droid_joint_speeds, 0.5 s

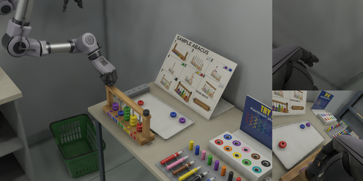R joints -32 0 109 -37 -67 80, 240 -365 168, 0 0 -100, 38 -93 0, 14, tips 11 32 123, 22 65 125, 5 57 123, -12 43 56, -28 41 51. L joints -10 19 121 13 -73 10, 424 337 290, 0 0 -100, -100 0 0, 96, tips 15 12 123, 26 -105 124, 5 -106 125, -16 -106 122, -40 -102 103. Torso joints 708. Base. Camera -488 -1602 1073, 49 68 -55, 81 -59 0

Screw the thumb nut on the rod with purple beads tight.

[0.24, -0.08, -0.13, -0.07, -0.54, 0.55, 1.00, 0.001, -0.014, 0.006, 0.000, 0.004, 0.000, 0.000, 0.012, 0.004, 0.000, 0.000, 0.000, 0.000, 0.000, 0.000, 0.01, -0.01, 0.00, 0.00, 0.00, 0.00, 0.00, 0.000, 0.000, 0.000, 0.000, 0.000, 0.000, 0.000, 0.000, 0.000, 0.000, 0.000, 0.000, 0.000, 0.000, 0.000, 0.000, 0.000, 0.000, 0.000]
